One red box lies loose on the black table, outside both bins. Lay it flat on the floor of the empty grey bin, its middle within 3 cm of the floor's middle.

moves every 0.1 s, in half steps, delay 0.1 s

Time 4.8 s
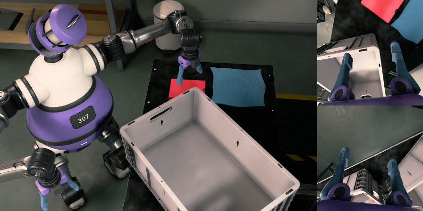C550 R401780394500600500579500561100e329759405 L515780531500600500579500561100e506760603

hold
R500498500 L500498500
R500490500e500490500 L500490500e500490500
R500478500e500478500 L500478500e500476500
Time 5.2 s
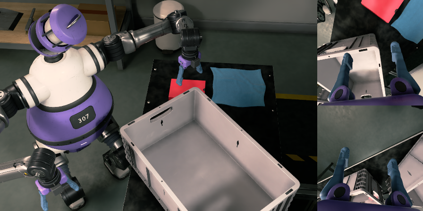C550 R401780394500600500579500561100e329759405 L515780531500600500579500561100e506760603

R500468500e500466500 L500468500e500466500
R500460500e500460500 L500460500e500462500
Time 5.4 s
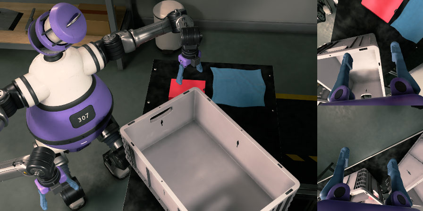C550 R401777394500600500579500561100e329756405 L515777531500600500579500561100e506757603

R500452500e503456501 L500452500e501458497
R500454500e503460501 L500454500e503462497
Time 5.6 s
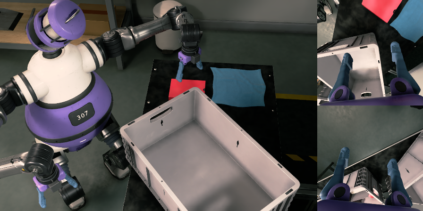C550 R401773394500600500579500561100e329752405 L515773531500600500579500561100e506753603

R500458500e502462499 L500458500e501462497
R500456500e500458500 L500458500e500458500
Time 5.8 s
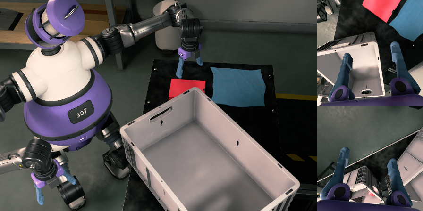C550 R401767394500600500579500561100e330747405 L515768531500600500579500561100e506749602

R500460500e498458501 L500460500e501460502
R500462500e498460501 L500460500e500458500
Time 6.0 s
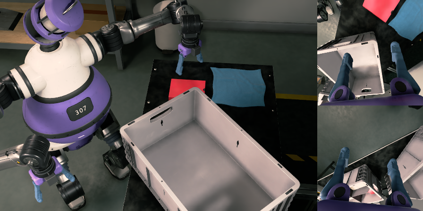C550 R401763394500600500579500561100e330743405 L515763531500600500579500561100e506744602

R500464500e500462500 L500462500e499458503
R500460500e500460500 L500460500e500462500
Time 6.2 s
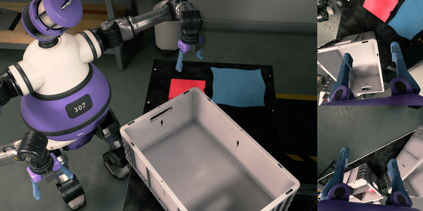C550 R401758394500600500579500561100e330738405 L515759531500600500579500561100e506740602

R500460500e500460500 L500462500e500462500
R500460500e500460500 L500460500e500460500
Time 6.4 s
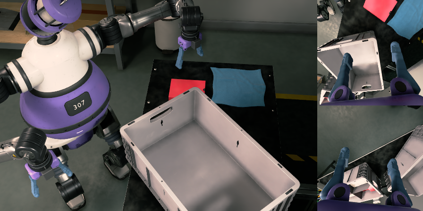C550 R401754394500600500579500561100e330734405 L515754531500600500579500561100e506735602

R500462500e500462500 L500462500e500462500
R500464500e500464500 L500464500e500464500
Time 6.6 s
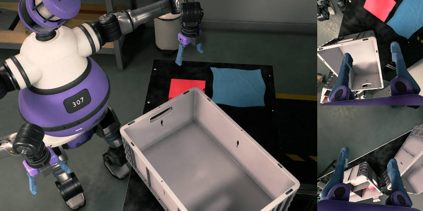C550 R401750394500600500579500561100e330730405 L515750531500600500579500561100e506731602

R500466500e500466500 L500466500e500464500
R500464500e500464500 L500464500e500464500
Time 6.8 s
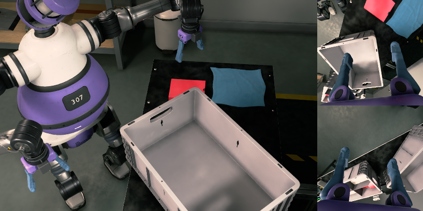C550 R401746394500600500579500561100e330726405 L515746531500600500579500561100e506727602

R500462500e500464500 L500462500e500464500
R500462500e500464500 L500462500e500464500
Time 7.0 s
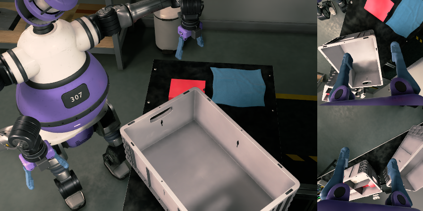C550 R401742394500600500579500561100e330722405 L515742531500600500579500561100e506723602

R500466500e500464500 L500466500e500464500
R500466500e500464500 L500466500e500464500
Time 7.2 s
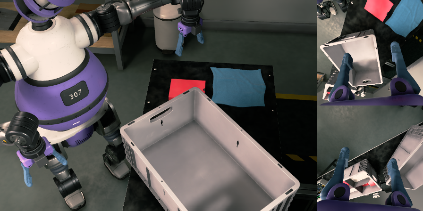C550 R401737394500600500579500561100e330718405 L515738531500600500579500561100e506719602

R500464500e500464500 L500466500e500464500
R500466500e498464501 L500466500e501464502
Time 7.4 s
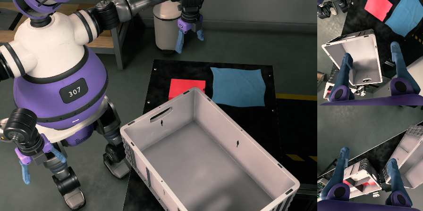C550 R401734394500600500579500561100e330714405 L515734531500600500579500561100e506715602

R500472500e497466499 L500470500e498464505
R500482500e496476500 L500480500e498472505
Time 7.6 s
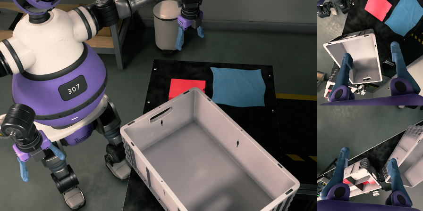C550 R401730394500600500579500561100e329710405 L515730531500600500579500561100e506711602

R500492500
hold
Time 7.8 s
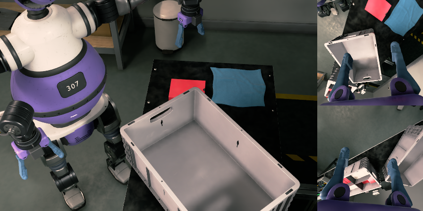C550 R401728394500600500579500561100e329707405 L515728531500600500579500561100e506707603

hold
L500498500
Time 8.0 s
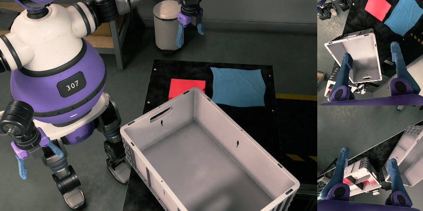C550 R401728394500600500579500561100e329707405 L515728531500600500579500561100e506707603

hold
L500500500
L499516503502502499500
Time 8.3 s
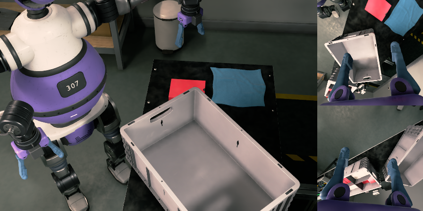C550 R401727394500600500579500561100e329706405 L515728531500600500579500561100e506707603

L496536506502506499500
L493562509504510498500
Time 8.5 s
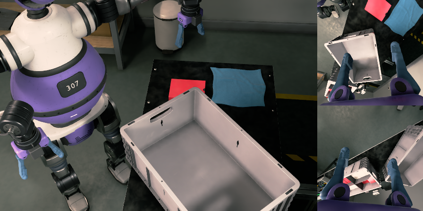C550 R401727394500600500579500561100e329706405 L515729531500600501579499561100e506708603

L492582512505514496500
L489594515505516496500
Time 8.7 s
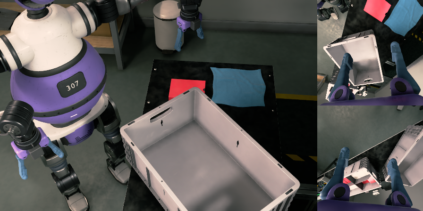C550 R401727394500600500579500561100e329706405 L514735532501600502582498558100e505709606

L487598516505516496500
L488600518505516496500
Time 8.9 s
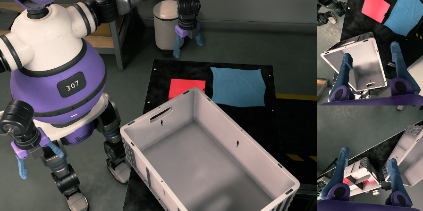C550 R401727394500600500579500561100e329706405 L513746534503600504585496553100e503711609

L489600520505516496500
L489598520505516496500
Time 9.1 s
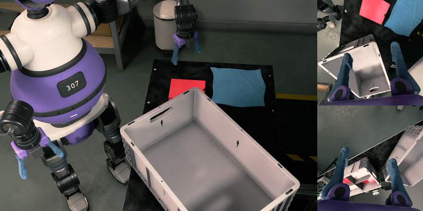C550 R401727394500600500579500561100e329706405 L512757536505600506588493547100e501712612

L488598523505516496500
L487598525503518497500
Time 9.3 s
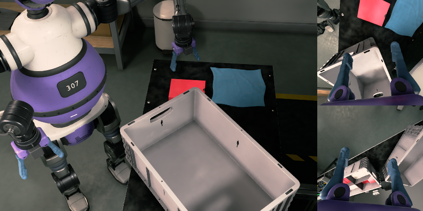C550 R401727394500600500579500561100e329706405 L511768538507600507591491541100e500713614

L488596527503518497500
L489594531502518495500
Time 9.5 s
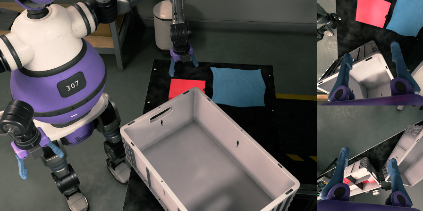C550 R401727394500600500579500561100e329706405 L509779541508599508593489535100e499713615

L487596531502520495500
L487594536500520496500
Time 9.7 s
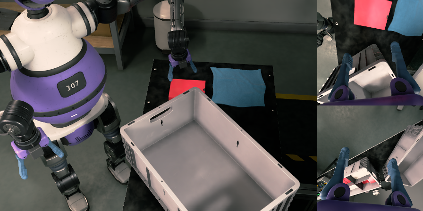C550 R401727394500600500579500561100e329706405 L508790544511599509595487528100e498714616

L487592540500520496500
L486590545500520496500
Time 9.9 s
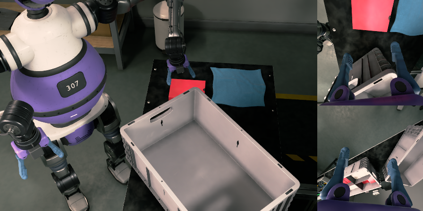C550 R401727394500600500579500561100e329706405 L506801548513599509597485521100e498714617

L485588547498522496500
L485584552496522495500
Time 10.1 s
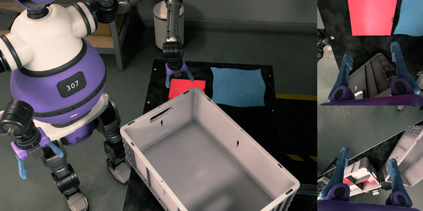C550 R401727394500600500579500561100e329706405 L505811553515598508598484513100e498715617

L485580558496522495500
L484574561496522495500
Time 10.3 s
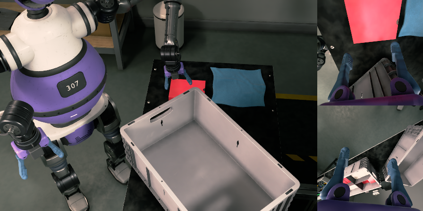C550 R401727394500600500579500561100e329706405 L503823560518598505598482503100e497715617

L485566558494522496500
L488548549495518498500
